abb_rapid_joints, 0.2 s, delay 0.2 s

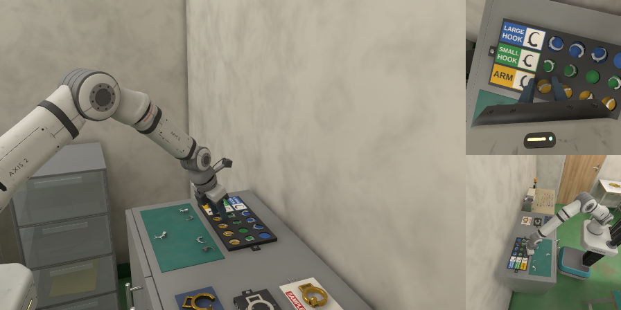R joints -39 52 80 -7 24 -164, 632 447 25, 34 21 -92, 49 -87 -1, 34. Torso joints 565. Base. Camera 449 -590 599, 20 92 -34, 98 -20 2
MoveAbsJ [-38.9,51.8,80.5,-7.3,24.5,-164.4], vmax, fine, tool0;
g_MoveTo 34.0;
Set_torso [564.9];
Set_base [0.0,0.0,0.0];

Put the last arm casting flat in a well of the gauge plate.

MoveAbsJ [-39.9,49.0,82.6,-7.9,24.8,-163.5], vmax, fine, tool0;
g_MoveTo 34.3;
